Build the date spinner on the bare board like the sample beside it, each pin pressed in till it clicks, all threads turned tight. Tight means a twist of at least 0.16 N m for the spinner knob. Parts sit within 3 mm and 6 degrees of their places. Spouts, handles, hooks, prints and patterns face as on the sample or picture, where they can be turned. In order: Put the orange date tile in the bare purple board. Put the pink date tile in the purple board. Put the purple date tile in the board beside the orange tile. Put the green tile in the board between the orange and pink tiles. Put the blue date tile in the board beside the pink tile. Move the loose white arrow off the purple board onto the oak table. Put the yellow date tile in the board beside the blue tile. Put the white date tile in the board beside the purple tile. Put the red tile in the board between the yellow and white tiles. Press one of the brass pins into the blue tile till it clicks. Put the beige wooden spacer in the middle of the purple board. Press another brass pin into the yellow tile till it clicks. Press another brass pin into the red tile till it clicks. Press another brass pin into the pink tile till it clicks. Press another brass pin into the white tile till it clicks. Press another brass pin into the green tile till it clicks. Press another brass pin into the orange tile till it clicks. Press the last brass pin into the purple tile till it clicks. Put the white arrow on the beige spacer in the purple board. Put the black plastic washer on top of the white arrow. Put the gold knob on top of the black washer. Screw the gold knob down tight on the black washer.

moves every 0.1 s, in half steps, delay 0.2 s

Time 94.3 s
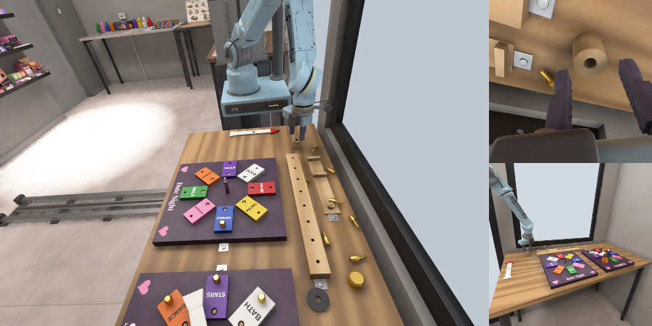C539 R537613414499600501449499586041e530496460

R501530502
R498526501
R497518502
R499510503
hold
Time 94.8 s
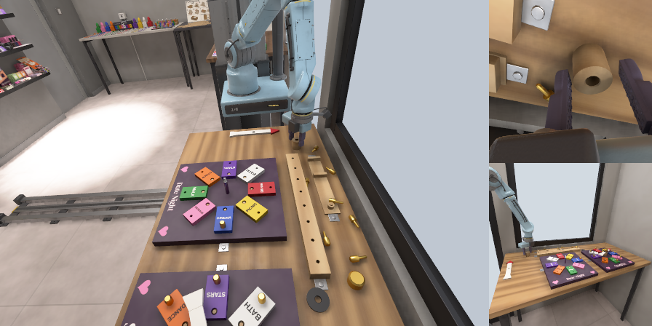C539 R537620414499600501449499586041e531499457

R500500500
R499500498499500498487
hold
hold
R501500502
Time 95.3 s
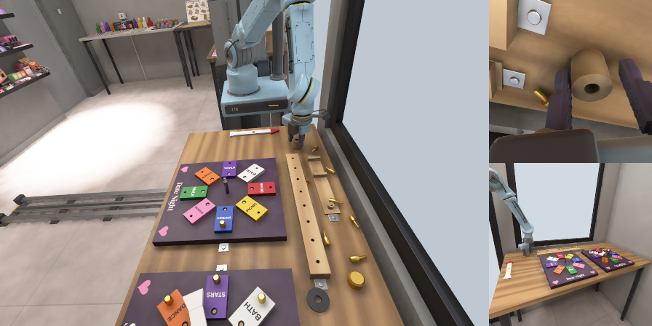C539 R537621415500600501449499586039e531500457

R501500502500500500496
R500500500
hold
hold
hold
R500482500
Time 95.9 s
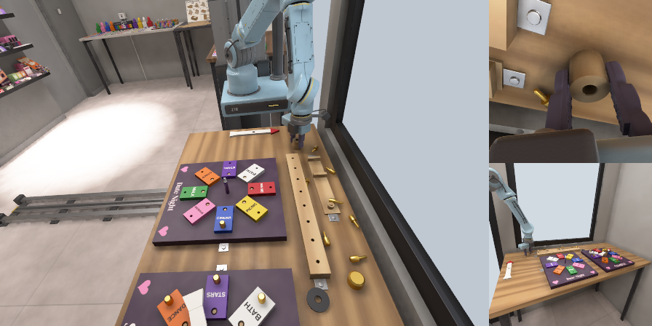C539 R537621415500600500449500586030e530500457

R500462500
R497444499
R493432492
R475428475
R454434455
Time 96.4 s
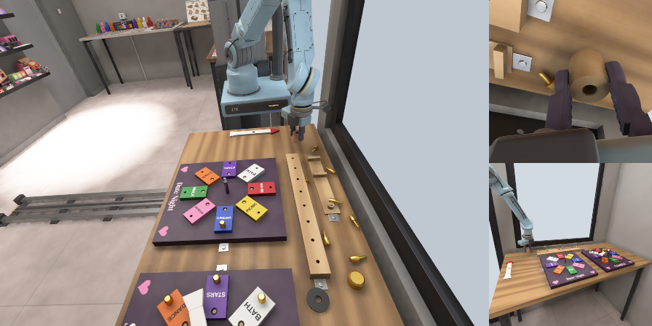C539 R536612414500600500449500586030e529495461

R430458434
R415482419
R407492413
R407492413
R410494415498498501500
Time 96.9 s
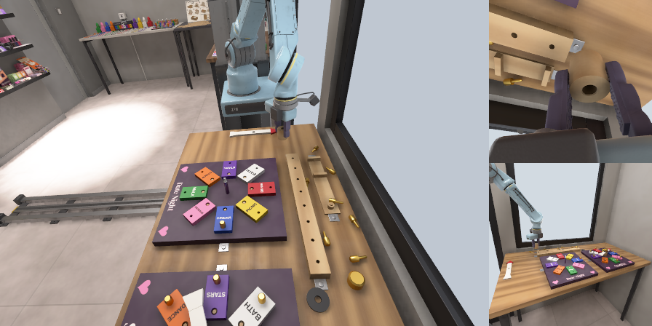C539 R519599398500600501449499586030e519491459

R406494411
R408494414
R408492414
R413496416
R420502424
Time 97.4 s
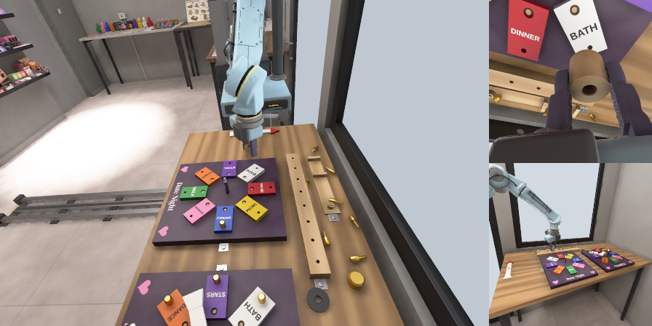C539 R494598375500600501448499586030e504502445

R446512450
R470518471
R489512488
hold
R501500502
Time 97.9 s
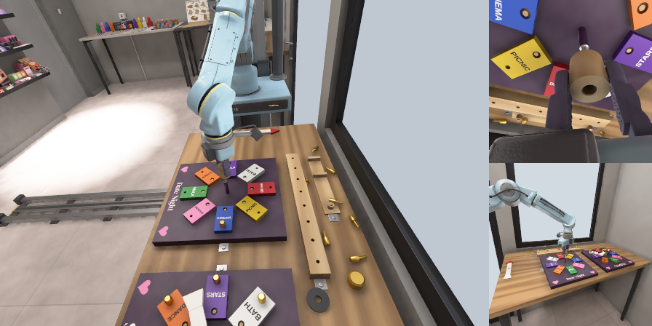C539 R478600360500600501449500586030e492517434

hold
hold
hold
R499506498501502502500
R499512498
R499524498502500499500
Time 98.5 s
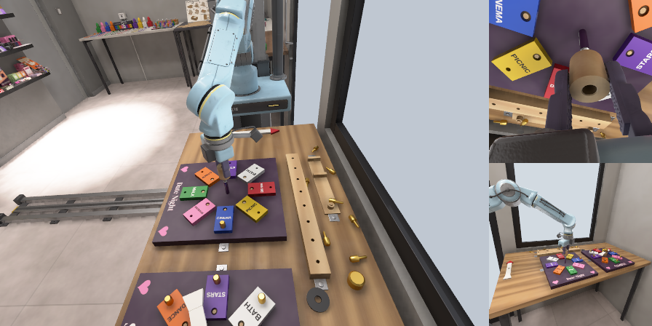C539 R477600360500600500449499586030e492518434

R498532501
R498538501
R501540502
R500540500
R499538498
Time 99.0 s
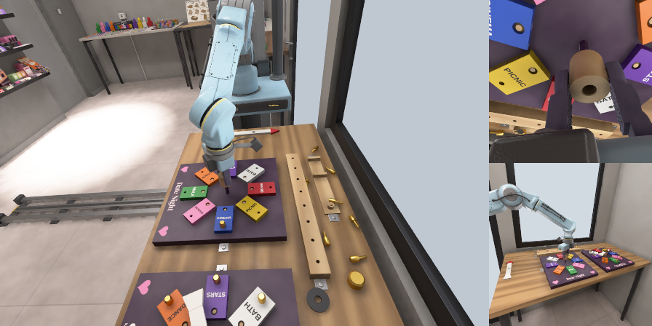C539 R477608360500600501449499586030e492522432

R500530500
R500520500
R500508500
hold
hold
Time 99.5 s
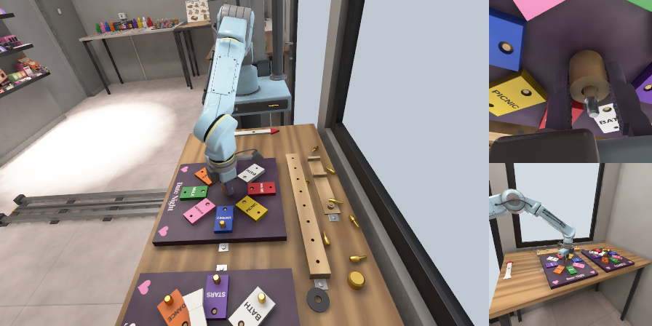C539 R477616360500600501449499586030e492526430

R500500500500500500510
R500500500500500500508
hold
hold
hold
hold
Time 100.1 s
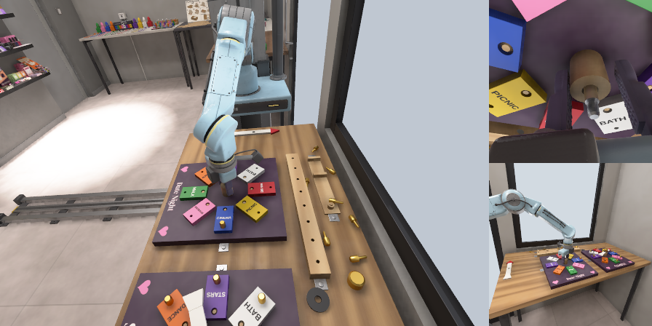C539 R477616360500600501449499586038e492526430

R502486499
R502468499
R503448498
R510436497500504500500
R532438496503512494500
R560450492506520490478
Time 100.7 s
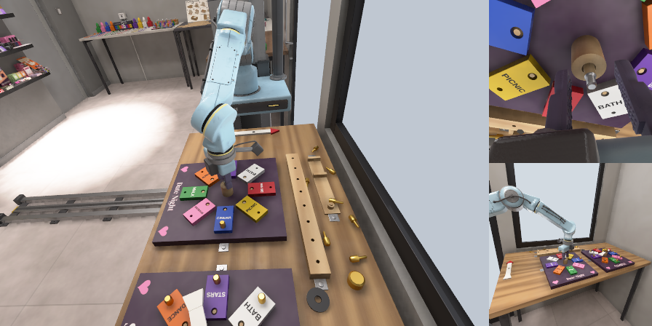C539 R478608359500600501449499586038e492523431

R589486486507528484500
R608518485507536480500
R616532482508540477500
R616532482505540476500
R618532481502540476500
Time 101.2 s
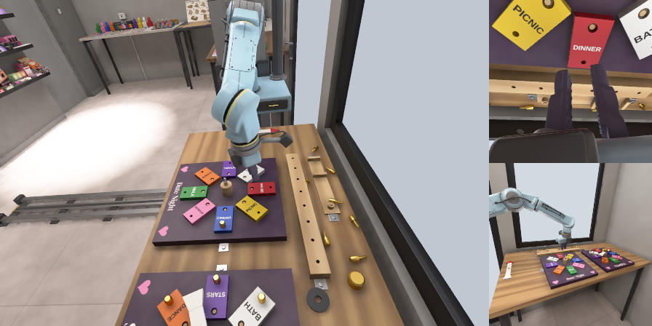C539 R503603355516599505477499597016e500527430

R615532481501540474500
R617534480500540475500
R613532480496540477500
R606528481494538478500
R596526482495534480500
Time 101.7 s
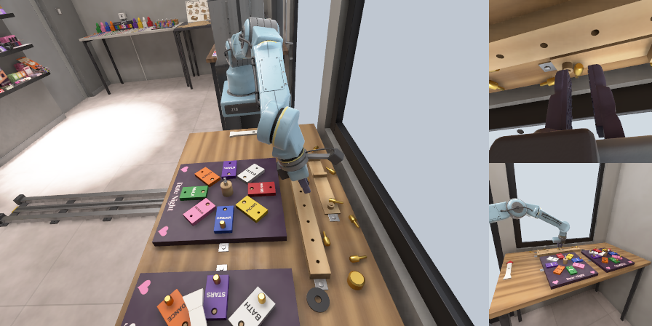C539 R535612350538592495515500599016e510536429

R567520485497524486500
R541512491495514491500
R518504495497506495500
R503500498499502498500
hold
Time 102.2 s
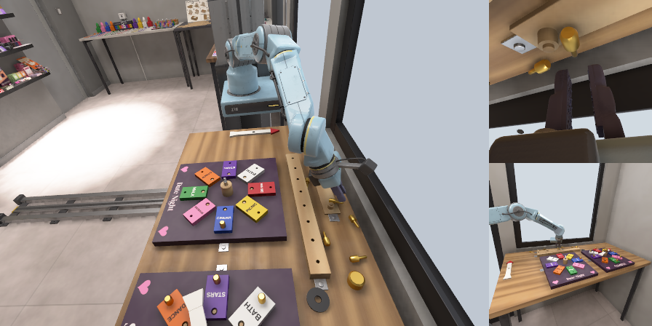C539 R551617347546587484534500594016e516540430

hold
R500512500
R500524500
R501528502500502500500
R501524502
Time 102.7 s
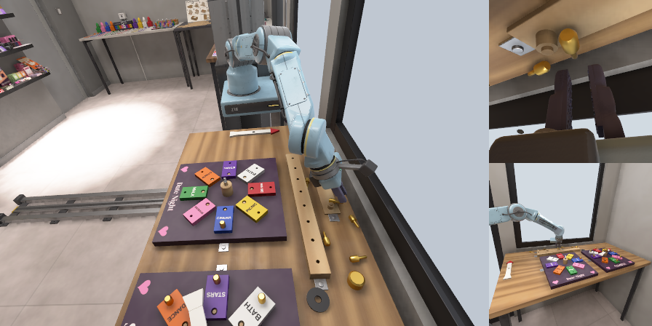C539 R551618347546587483534500594016e516540429

R499516503
hold
hold
R502498499500500500484
R503500501
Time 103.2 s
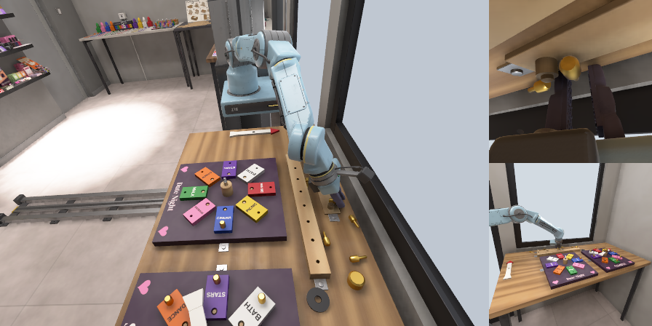C539 R551622347546587483535500594016e516543429

hold
hold
hold
hold
hold
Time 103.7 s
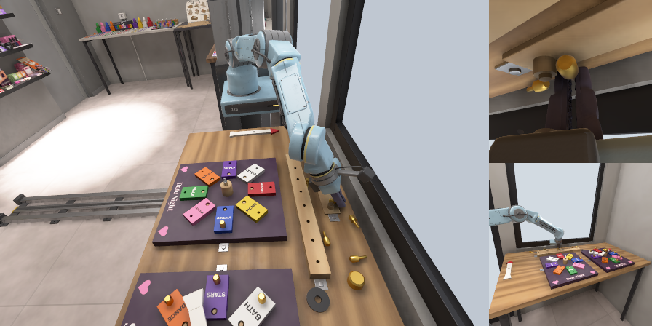C539 R551622347546587483535500594004e517543429

hold
R498482501
R495464507500498500500
R483452530500494500500
R469450554500492500500
